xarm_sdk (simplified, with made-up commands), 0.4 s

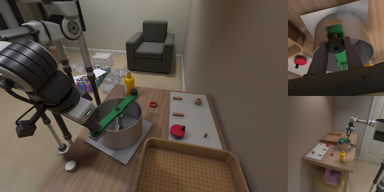R 636 -264 164, -1 34 -94, -100 -3 0, 29. Base. Camera 901 -421 463, -40 70 -59, 87 50 0
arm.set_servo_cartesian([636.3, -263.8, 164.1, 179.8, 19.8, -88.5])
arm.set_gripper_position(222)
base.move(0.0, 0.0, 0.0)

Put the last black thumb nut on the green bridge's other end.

arm.set_servo_cartesian([636.6, -264.5, 150.5, 179.8, 19.6, -88.6])
arm.set_gripper_position(0)
